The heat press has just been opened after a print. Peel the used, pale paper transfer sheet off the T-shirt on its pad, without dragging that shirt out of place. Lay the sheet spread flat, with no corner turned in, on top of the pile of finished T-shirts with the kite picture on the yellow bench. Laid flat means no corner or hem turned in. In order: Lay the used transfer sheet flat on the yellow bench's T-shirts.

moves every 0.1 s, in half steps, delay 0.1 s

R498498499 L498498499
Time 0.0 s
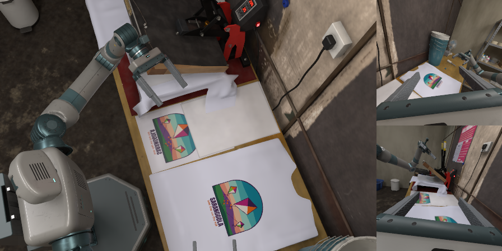C571 R526825254498516599599491504128e464863161 L490786377563531428439463430128e412840444

R498494499 L498496499
R498486501e503488503 L498486501e502490499
R496474501e501476502 L496474501e501476498
R496460501e501460502 L496458501e501462498
R496446499e502450501 L496448499e502450501
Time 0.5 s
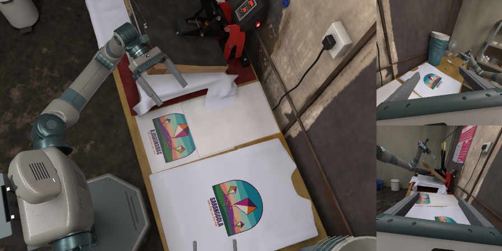C571 R527823255498516599600491504128e464861161 L490784377563531428439462430128e413838444

R496434499e508442500 L496434499e506440500
R498436499e508442500 L498436499e506440500
R498440499e506444502 L498440501e504444499
R498444499e503446503 L498446499e502448499
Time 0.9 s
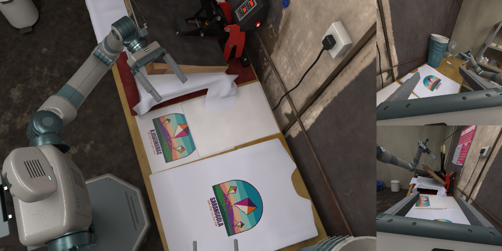C571 R526813254498516599599491504128e464852161 L490774377563531428439462430128e413829444

R498444499e501446502 L498444501e501448498
R498440501e503442503 L496440499e502444499
R496440501e504442501 L496440501e502442499
R496442501e504444501 L496444499e502446499
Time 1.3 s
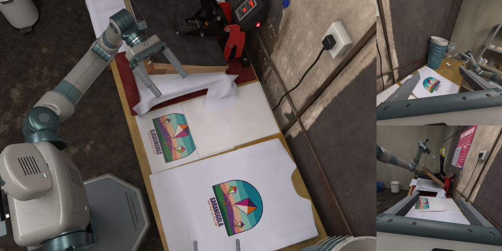C571 R526804254498516599600491504128e464843161 L490765377563531428439462430128e413819444

R496444499e504448501 L498446499e502448499
R498448499e503450503 L498448499e501452498
R498446499e503448503 L498444501e502448499
R498448499e501448502 L496446501e501450498
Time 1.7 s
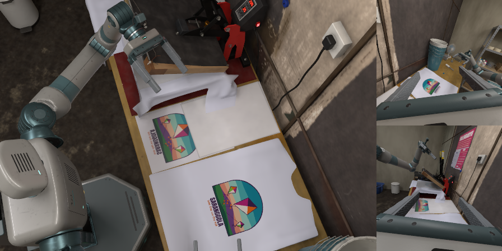C571 R526795254498516599600491504128e464834161 L490756377563531428439462430128e413810444

R496446499e501446502 L496446501e501448498
R496444499e503446503 L496444499e501448498
R498444501e503446503 L498444499e501448498
R498448501e501448502 L498448499e501450498
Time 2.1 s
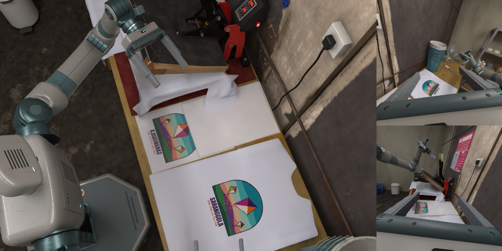C571 R526786254498516599599491504128e464825161 L490747377563531428439462430128e413801444

R498456501e499452504 L498458501e497458497
R496470499e499466504 L496470501e497472497
Le499486498
hold
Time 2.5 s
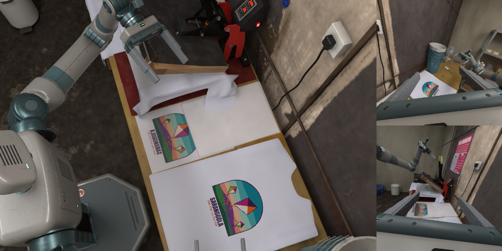C571 R526779254498516599599491504128e464817161 L490740377563531428439463430128e413794444

R498496501 L498496499
hold
hold
hold
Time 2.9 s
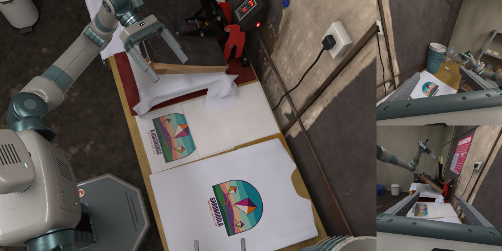C571 R526778255498516599600491504128e463816161 L490739377563531428439462430128e413793444

L486506506494496500500
L471516515487492503500
L450534532479484507500
L431548545474478511500
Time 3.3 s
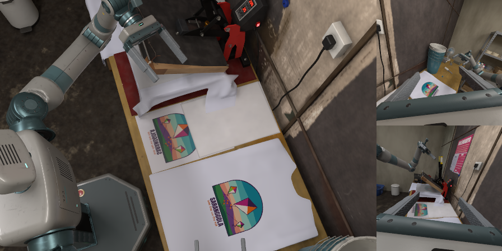C571 R527778254498516599600491504128e463816161 L489740378564529429440460430128e410795444

L417562560473472515500
L409572566474472518500e350574495
L407578572478470521500e357570483
L411582575480472526500e371568472
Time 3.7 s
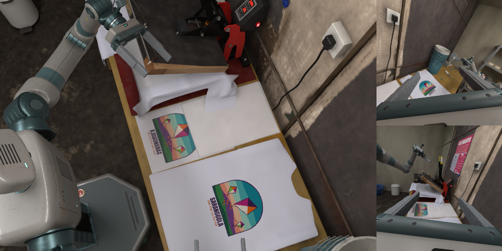C571 R526778255498516599599491504128e463816161 L477750387572524435454446430128e387806446

L414584578484470529500e383560467
L416586578486472529500
L417588581488472530500
L417590581488472530500
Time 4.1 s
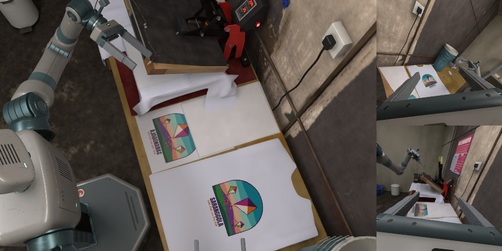C571 R526778255498516599600491504128e464816161 L462764400579528445475433430128e367818440

L419592583489472530500
L419594583489470530500
L421596582489470532500
L423598582489470532500
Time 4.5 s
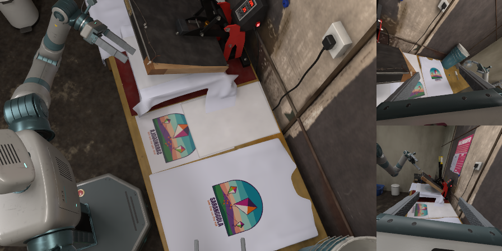C571 R526778255498516599599491504128e464816161 L449779413581538456498426433128e352826432

L425600583489472532500
L427602583488472530500
L429604582488472530500e429512455
L432606581486470529500e418500458
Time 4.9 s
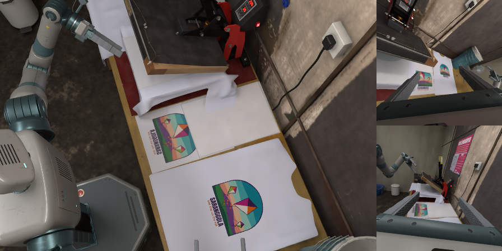C571 R526778255498516599599491504128e464816161 L437795427580549466522423440128e341831424

L434606581486472527500e424496460
L434608579487472525500
L439610576485472523500
L442612575485472523500
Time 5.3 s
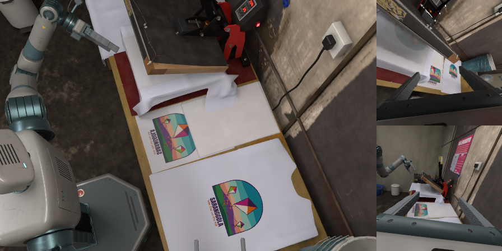C571 R526778255498516599599491504128e464816161 L426813441577558474542423452128e329832417

L447614572484474520500
L451616569483476518500
L457618565482478514500
L463616558481480509500
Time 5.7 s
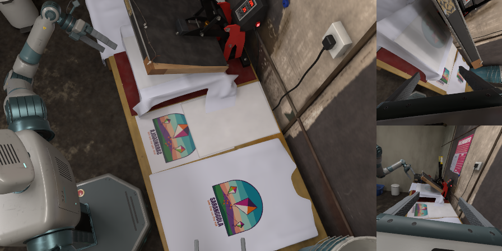C571 R526778255498516599600491504128e464816161 L417832453573565479557425466128e324834411

L472598546484484506500e507520481
L481576532487488503500
L491544518
hold
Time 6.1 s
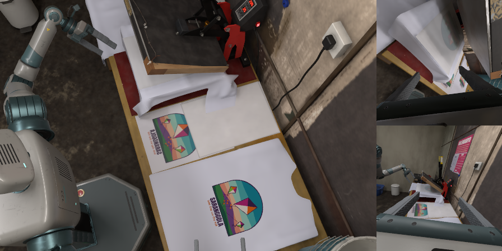C571 R526778255498516599599491504128e464816161 L412849462573566479562424480128e324837408

L498504501
hold
hold
hold
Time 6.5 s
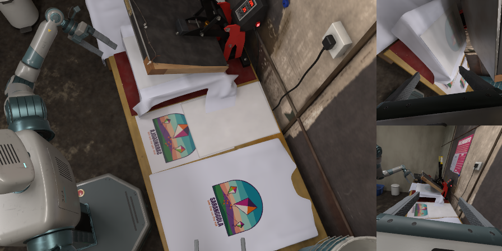C571 R526778255498516599599491504128e464816161 L412852463573566480563425482128e325837407

hold
L498496499
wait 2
L508512500
L522530502499500502500
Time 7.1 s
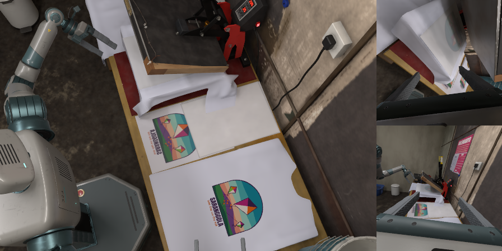C571 R526778255498516599599491504128e464816161 L412852463573566480563425482128e325837407

L540554505
L552570508
L560582508501500502500
L564586510
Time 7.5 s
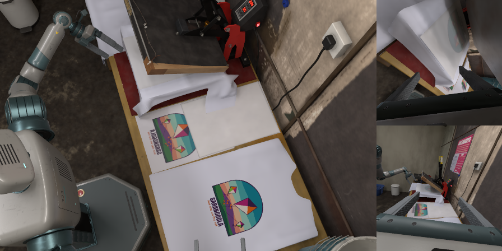C571 R526778255498516599600491504128e464816161 L419861464572566479564425482128e328839408

L564586510503500505500e555524503
L560584508
L550574508
L538564506
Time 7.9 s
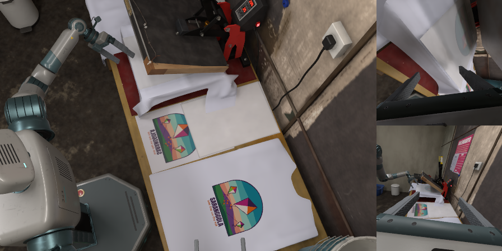C571 R526778255498516599600491504128e464816161 L430875465570568479565427481128e337843408

L522548504
L512538503
L504532501
L504526501
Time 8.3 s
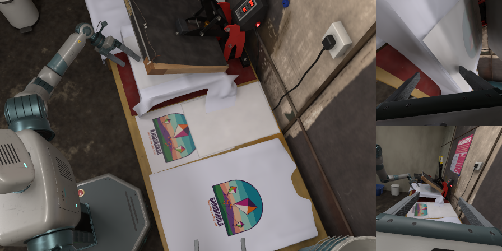C571 R526778255498516599599491504128e464816161 L434883466570568479565427481128e342845408

L502516501
hold
hold
L498512499
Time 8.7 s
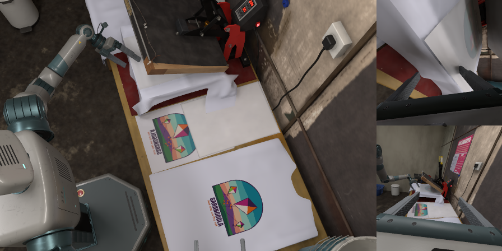C571 R526778254498516599599491504128e464816161 L434885466572567480564425481128e343845408

L498512499500500506500
hold
hold
L496504499
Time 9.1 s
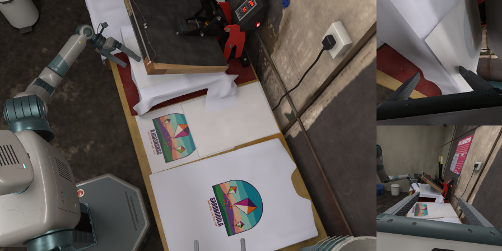C571 R526778254498516599599491504128e464816161 L434885466572566479563425481128e343845408

L496496499
L490494497
L483496495
L476496491e488502490
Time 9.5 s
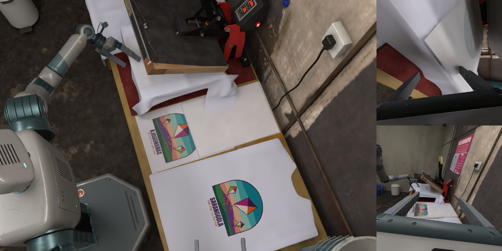C571 R527778255498516599600491504128e464816161 L434885466571568479565426481128e342845408

L472498490
L472498490
L474498491
L481498495
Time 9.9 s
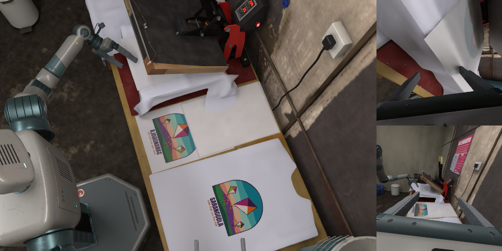C571 R526778255498516599599491504128e464816161 L430885465570568480566427481128e340845406

hold
hold
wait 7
L500492500
L504486501
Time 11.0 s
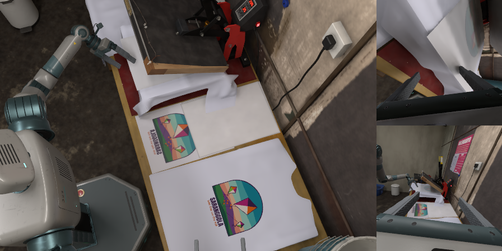C571 R526778255498516599599491504128e464816161 L428885464570568480566427481128e338845405

L512484503
L521488506
L523498506
L521508508
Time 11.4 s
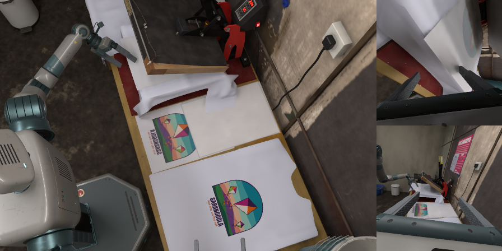C571 R526778255498516599599491504128e464816161 L430883465570568480566427481128e339845406

L511512505
L506512502
hold
hold
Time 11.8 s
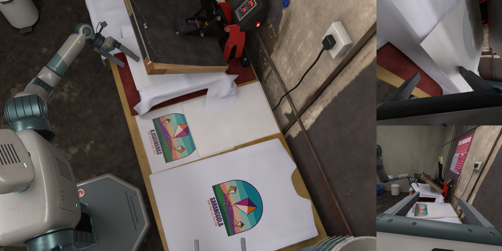C571 R526778255498516599600491504128e464816161 L433884466570568480566427481128e341845408

hold
hold
L498500499
hold
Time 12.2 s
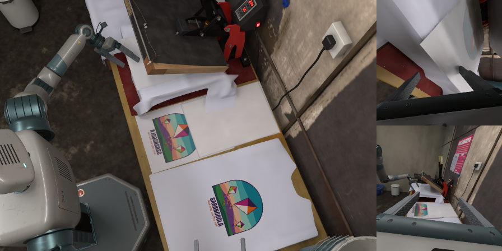C571 R526778255498516599599491504128e464816161 L433885466570568480566427481128e341845407

hold
L498502499
hold
hold
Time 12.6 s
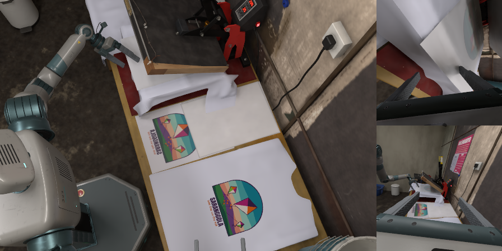C571 R526778255498516599599491504128e464816161 L433885466570568480565427481128e341845407

hold
hold
hold
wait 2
L490502497
